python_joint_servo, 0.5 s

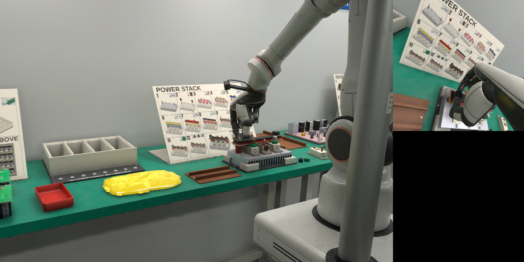R joints 6 -2 128 -29 21 26, 574 -60 97, 0 -1 -100, 96 -29 0, 10, tips 26 44 155, 25 87 157, 9 64 89, -14 60 80, -31 60 72. Torso joints 428. Base. Camera -399 670 398, 85 -48 -22, -49 -87 2
arm.servo_j([0.100, -0.028, 2.243, -0.514, 0.363, 0.459])
arm.gripper.move(0.010)
arm.move_thumb(0.026, 0.044, 0.155)
arm.move_index(0.025, 0.087, 0.157)
arm.move_middle(0.009, 0.064, 0.089)
arm.move_ring(-0.014, 0.060, 0.080)
arm.move_little(-0.031, 0.060, 0.072)
torso.move(0.428)
base.move(0.000, 0.000, 0.000)

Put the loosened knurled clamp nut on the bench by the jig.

arm.servo_j([0.131, -0.035, 2.246, -0.299, 0.327, 0.198])
arm.gripper.move(0.000)
arm.move_thumb(0.025, 0.050, 0.152)
arm.move_index(0.026, 0.079, 0.154)
arm.move_ring(-0.015, 0.061, 0.079)
